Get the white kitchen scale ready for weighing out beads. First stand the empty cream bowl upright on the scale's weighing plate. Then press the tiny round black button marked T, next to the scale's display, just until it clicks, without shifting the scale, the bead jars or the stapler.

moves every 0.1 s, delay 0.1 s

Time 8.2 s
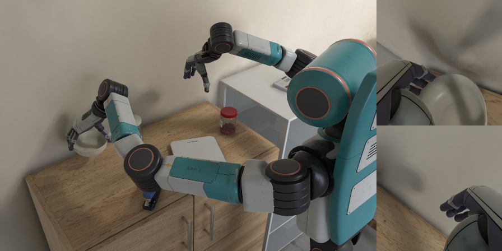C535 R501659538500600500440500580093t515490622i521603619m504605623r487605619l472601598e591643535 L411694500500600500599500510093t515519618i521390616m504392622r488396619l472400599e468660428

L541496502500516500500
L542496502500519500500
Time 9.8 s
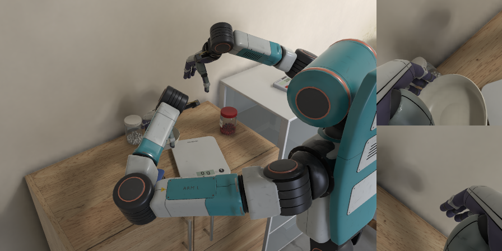C535 R501659538500600500440500580093t515490622i521603619m504605623r487605619l472601598e591643535 L474690504500600500553500415093t515520618i521391616m504393622r488397619l472400599e464665406

L542500503500519500500
L545504503500518500500
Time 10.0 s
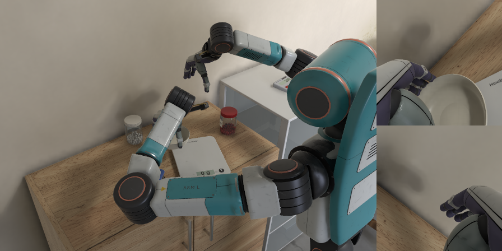C535 R501659538500600500440500580093t515490622i521603619m504605623r487605619l472601598e591643535 L482690505499600500540500408093t515520618i521391616m504393622r488397619l472400599e464665407

L547509503500517499500
L539518502500511499500
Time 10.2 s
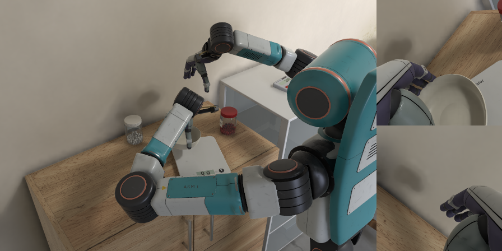C535 R501659538500600500440500580093t515490622i521603619m504605623r487605619l472601598e591643535 L492692506500600500527500404093t515520618i521391616m504393622r488397619l472400599e465666409

L526526501
L513523501
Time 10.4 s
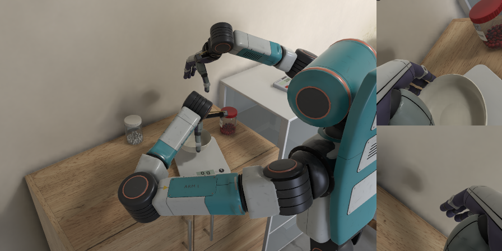C535 R501659538500600500440500580093t515490622i521603619m504605623r487605619l472601598e591643535 L500696506500600500521500402093t515520618i521391616m504393622r488397619l472400599e466669411

L504515500t499492502i499511504
L501507500
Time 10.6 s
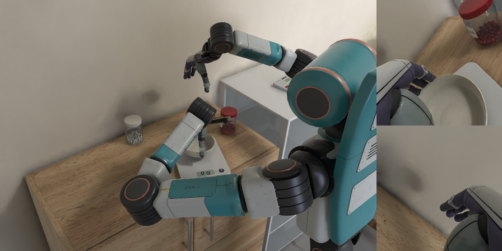C535 R501659538500600500440500580093t515490622i521603619m504605623r487605619l472601598e591643535 L502701506500600500521500402093t515520618i521391616m504393622r488397619l472400599e467672412

L500502500
hold
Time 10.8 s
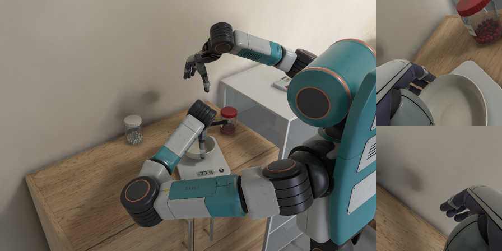C535 R501659538500600500440500580093t515490622i521603619m504605623r487605619l472601598e591643535 L502702506500600500521500402093t516520618i521391616m504393622r488397619l472400599e467673412

hold
hold
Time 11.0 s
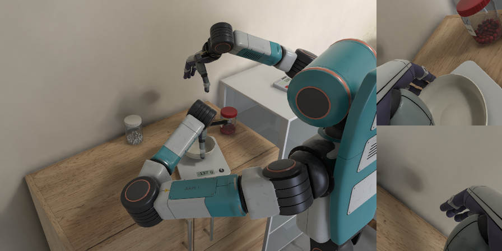C535 R501659538500600500440500580093t515490622i521603619m504605623r487605619l472601598e591643535 L502702506500600500521500402093t516520618i521391616m504393622r488397619l472400599e467673412

Lt501494502i500508503m500505501r500503501
Lt499498501i500503501m500502501r500501500
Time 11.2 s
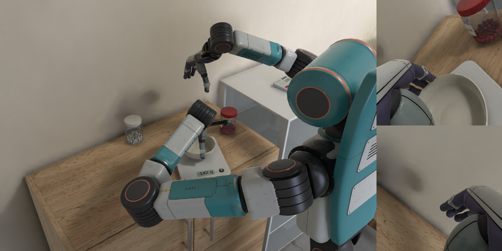C535 R501659538500600500440500580093t515490622i521603619m504605623r487605619l472601598e591643535 L502702506500600500521500402093t516520618i521391616m504393622r488397619l472400599e467673412

Lt499500500i500499500m500499500r500499500
Lt499500499m500499499l500499500
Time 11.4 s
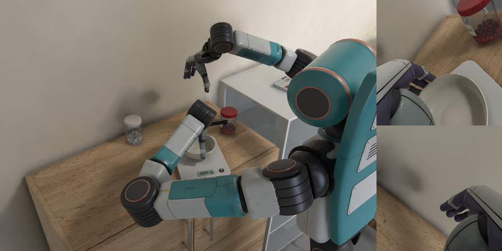C535 R501659538500600500440500580093t515490622i521603619m504605623r487605619l472601598e591643535 L502702506500600500521500402093t517521618i521390616m504392622r487397619l472400599e467673412

Lt498501499i500500499m500499499r500499500
Li500500499l500498499
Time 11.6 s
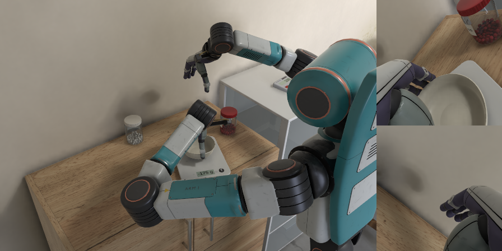C535 R501659538500600500440500580093t515490622i521603619m504605623r487605619l472601598e591643535 L502702506500600500521500402093t516521617i521388616m504391621r487396619l472400599e467673412

Lt498503498i500497498m500497498r500497500l500497498
Lt498505497i500493495m500492495r500491496l501495497
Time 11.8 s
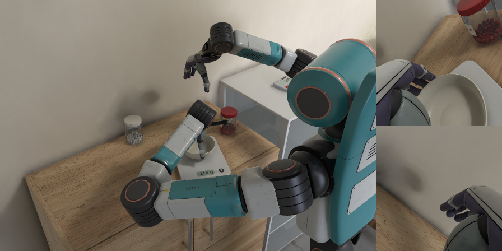C535 R501659538500600500440500580093t515490622i521603619m504605623r487605619l472601598e591643535 L502702506500600500521500402093t515522617i521389615m504391621r487395619l472399599e467673412

Lt500506496m500491493r501492495l501491494
Lt501502499i500497497m500494495r500490493
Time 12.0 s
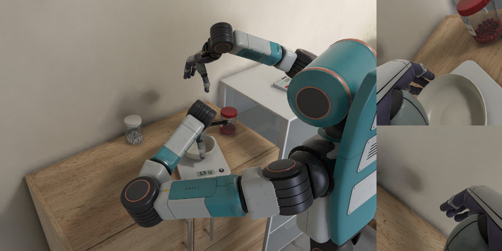C535 R501659538500600500440500580093t515490622i521603619m504605623r487605619l472601598e591643535 L502702506500600500521500402093t514525615i521384612m504386618r487390618l472396597e467673412

L500498499t501498501m500497498l500495496
L500490499r500495496l499495496
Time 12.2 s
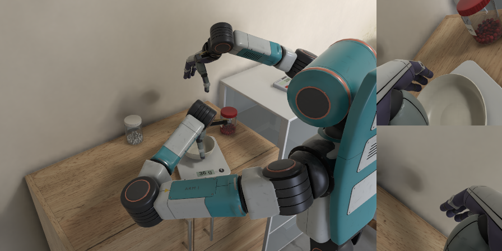C535 R501659538500600500440500580093t515490622i521603619m504605623r487605619l472601598e591643535 L502702506500600500521500402093t515527614i521382610m504382614r488384613l472390593e467673412

L501481498t500498501
L508474492500501500500t500499500e496485502
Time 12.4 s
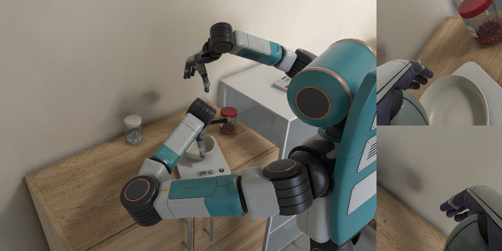C535 R501659538500600500440500580093t515490622i521603619m504605623r487605619l472601598e591643535 L502699506500600500521500402093t515525615i521383610m504381615r488382611l472388590e467672412

L515473483500503500500
L522484473500508500500
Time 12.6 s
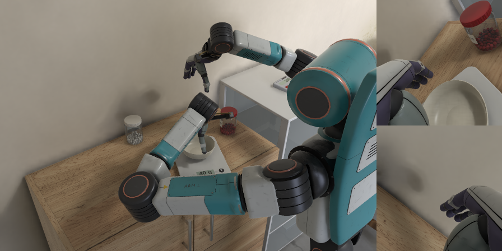C535 R501659538500600500440500580093t515490622i521603619m504605623r487605619l472601598e591643535 L504694504500600500520500402093t515524615i521383610m504381615r488381611l471386589e466669412

L527499465500512500500
L529507463499514500500
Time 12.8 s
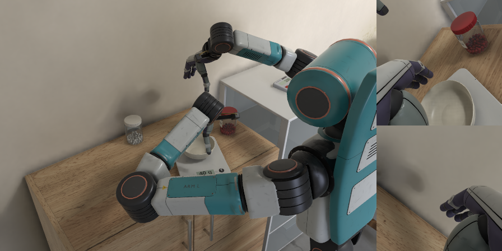C535 R501659539500600500440500580093t515490622i521603619m504605623r487605619l472601598e591643535 L509691497500600501513501401093t515524615i521383610m504381615r488381611l471386589e465667410

R501499499 L528506465499513500500
L522505473500510500500
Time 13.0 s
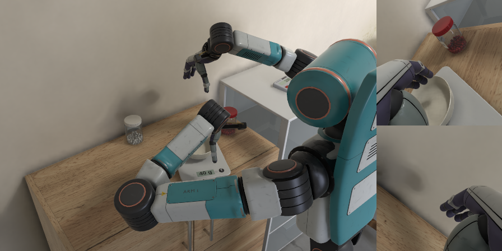C535 R501659538500600500440500580093t515490622i521603619m504605623r487605619l472601598e591643535 L515693489500600500503500400093t515524615i521383610m504381615r488381611l471386589e465668405

R501500501 L515504483500506500500
L508502491
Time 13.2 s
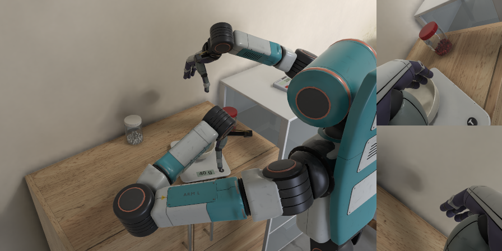C535 R501659538500600500440500580093t515490622i521603619m504605623r487605619l472601598e591643535 L520694484499600501496501400093t515524615i521383610m504381615r488381611l471386589e465668401

hold
hold
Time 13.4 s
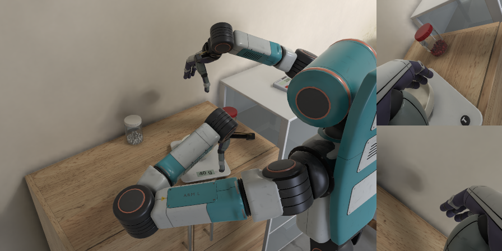C535 R501659538500600500440500580093t515490622i521603619m504605623r487605619l472601598e591643535 L521695483500600500495500400093t515524615i521383610m504381615r488381611l471386589e465669400

hold
Lt505497502i500499499
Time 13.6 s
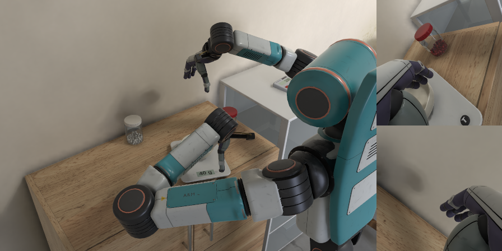C535 R501659538500600500440500580093t515490622i521603619m504605623r487605619l472601598e591643535 L521695483500600500495500400093t515524615i521383610m504381615r488381611l471386589e465669400

Lt532477506i502493496m500494499r499498499
Lt557448498i503487492m500486495r498492496l498498498
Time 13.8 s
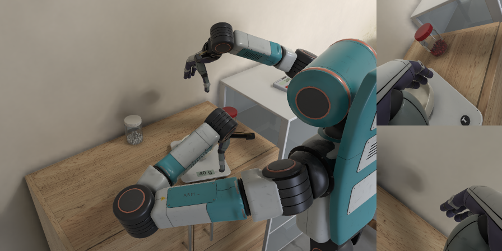C535 R501659539500600500440500580093t515490622i521603619m504605623r487605619l472601598e591643535 L521695483500600500495500400093t518522616i521382610m504381615r488381611l471386589e465669400

Lt559421479i504486490m500477488r497487491l494496496
Lt528408461i504485487m501478487r496485489l491494493
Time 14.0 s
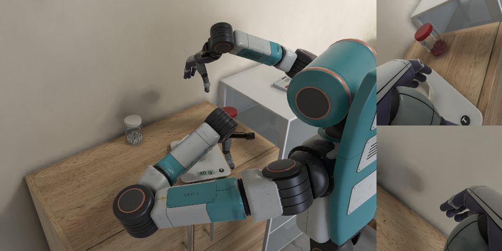C535 R501659539500600500440500580093t515490622i521603619m504605623r487605619l472601598e591643535 L521695483500600500495500400093t560492619i523373605m504371612r486376608l470385588e465669400

Lt487419460i503489489m501486490l492497496
Lt474450474r498491491l495499498
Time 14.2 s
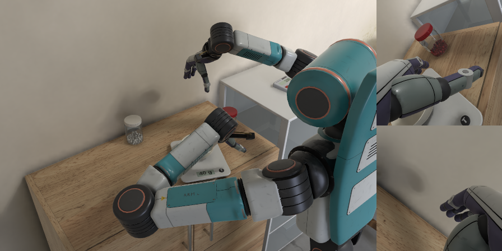C535 R501659539500600500440500580093t515490622i521603619m504605623r487605619l472601598e591643535 L521694483500600500495500400057t585432591i526364597m504356603r484366601l464381584e465669400

Lt482481491i499501501m500500499
Lt492503505i494522519m499517513r500503503l499501501
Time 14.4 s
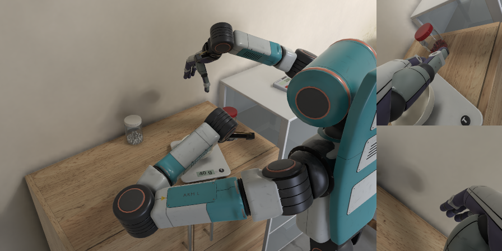C535 R501659539500600500440500580093t515490622i521603619m504605623r487605619l472601598e591643535 L521695483500600500495500400029t564401576i527360593m505353600r483362596l462381583e465669400

L501499498500501500500t492519513i490552530m499562522r501536521l501518514
R500499499 L500499499t482533512i493577522m500591504r505586512l508553518
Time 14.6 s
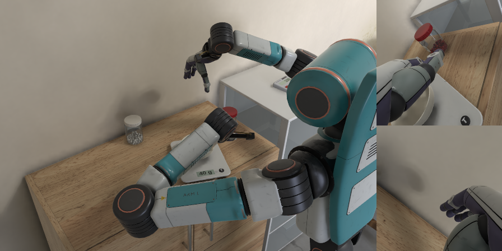C535 R501659539500600500440500580093t515490622i521603619m504605623r487605619l472601598e591643535 L521695483500600500495500400020t560403579i523372605m504363608r483364598l461382584e465669400

Lt470542502i497567508m502586478r507595483l515576498
Lt470537496i500537498r507569463l516566478
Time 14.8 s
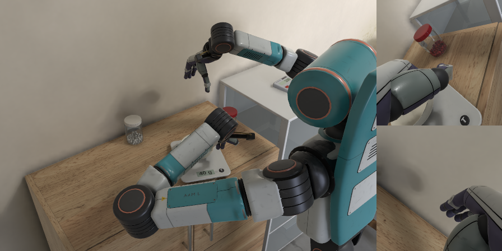C535 R501659538500600500440500580093t515490622i521603619m504605623r487605619l472601598e591643535 L521694483500600500494500400000t548423589i517423623m503429618r485421617l465416602e465668400

Lt479525493i500513498l515534474
Lt491511495m501506492l508509485
